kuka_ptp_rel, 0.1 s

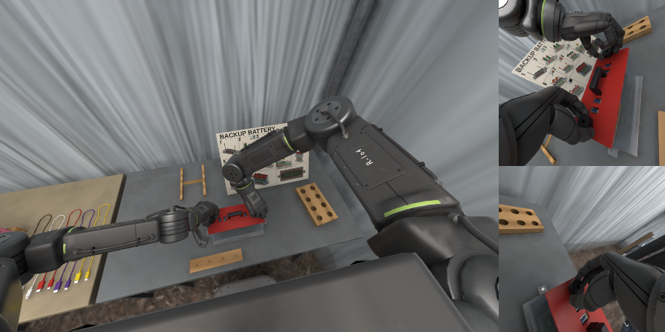R joints 87 11 -129 87 115 -78 -144, 372 -92 148, 0 0 -100, -86 -51 0, 22, tips 12 20 105, 20 56 105, 5 55 105, -8 34 55, -18 33 50. L joints 53 48 -99 125 16 -54 60, 370 76 146, 0 0 -100, -79 62 1, 21, tips 13 -22 105, 20 -55 106, 5 -55 106, -8 -34 55, -18 -33 50. Torso joints 871. Base. Camera 127 -12 753, 59 -12 -80, -19 -98 0

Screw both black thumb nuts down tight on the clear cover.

R: PTP_REL {A1 -0.55, A2 2.86, A3 1.02, A4 0.50, A5 2.19, A6 3.08, A7 5.82}
R: GRIP(11.3)
R: SET_thumb({thumb_x 0.5, thumb_y 6.3, thumb_z -1.9})
R: SET_index({index_x -0.5, index_y -3.2, index_z -0.1})
R: SET_middle({middle_x 0.1, middle_y -2.4, middle_z -1.5})
R: SET_ring({ring_x 0.8, ring_y 0.1, ring_z -2.0})
R: SET_little({little_x -0.2, little_y 0.1, little_z -1.7})
L: PTP_REL {A1 6.81, A2 -1.34, A3 -6.62, A4 -2.43, A5 9.65, A6 7.69, A7 -11.96}
L: GRIP(3.6)
L: SET_thumb({thumb_x 0.8, thumb_y -6.6, thumb_z -2.0})
L: SET_index({index_x -0.4, index_y 3.2, index_z -0.6})
L: SET_middle({middle_x 0.0, middle_y 3.0, middle_z -1.0})
L: SET_ring({ring_x 0.0, ring_y 0.0, ring_z -1.0})
L: SET_little({little_x 0.1, little_y 0.0, little_z -1.7})
